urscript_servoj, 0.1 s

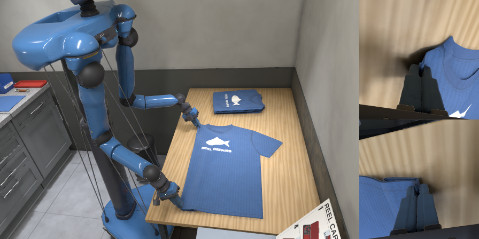R joints 25 -18 100 14 -56 -121, 395 -316 25, 48 0 -88, -88 0 -48, 5. L joints 25 -18 100 14 -56 -120, 396 311 25, 48 0 -88, 88 0 48, 5. Torso joints 777. Base. Camera 673 -1120 1096, -22 79 -57, 98 19 -11
servoj([0.4450, -0.3172, 1.7413, 0.2464, -0.9823, -2.1074]) # right
rq_move(241) # right
servoj([0.4325, -0.3169, 1.7407, 0.2470, -0.9830, -2.0911]) # left
rq_move(241) # left
set_torso([0.777])
set_base([0.000, 0.000, 0.0000])

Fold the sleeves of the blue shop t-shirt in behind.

servoj([0.4428, -0.3132, 1.7406, 0.2446, -0.9852, -2.1038]) # right
rq_move(222) # right
servoj([0.4282, -0.3138, 1.7422, 0.2439, -0.9868, -2.0847]) # left
rq_move(222) # left
set_base([0.000, 0.000, 0.0002])
